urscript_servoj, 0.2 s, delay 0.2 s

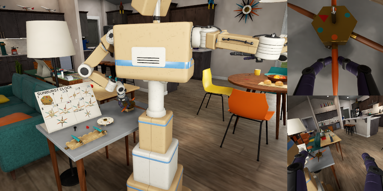R joints 105 123 -100 101 -56 70 144, 231 -453 494, 54 83 -14, 79 -55 -27, 126, tips 0 -74 146, 0 74 147. L joints -23 50 -51 113 31 -49 141, 208 341 63, 48 9 -87, 18 -98 0, 8, tips 0 12 144, 0 -13 146. Torso joints 698. Base. Camera -1069 -385 637, 87 38 -31, 39 -92 -2
servoj([1.8343, 2.1492, -1.7424, 1.7673, -0.9814, 1.2291, 2.5117]) # right
rq_move(0) # right
set_thumb([0.000, -0.074, 0.146]) # right
set_index([0.000, 0.074, 0.147]) # right
servoj([-0.3964, 0.8682, -0.8853, 1.9716, 0.5383, -0.8508, 2.4613]) # left
rq_move(238) # left
set_thumb([0.000, 0.012, 0.144]) # left
set_index([0.000, -0.013, 0.146]) # left
set_torso([0.698])
set_base([0.000, 0.000, 0.0000])

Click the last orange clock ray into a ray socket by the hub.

servoj([1.8389, 2.1469, -1.7452, 1.7679, -0.9799, 1.2252, 2.5158]) # right
servoj([-0.3914, 0.8667, -0.8785, 1.9670, 0.5371, -0.8451, 2.4639]) # left
rq_move(255) # left
set_thumb([0.000, -0.022, 0.121]) # left
set_index([0.000, 0.037, 0.103]) # left
set_base([0.000, 0.000, -0.0007])
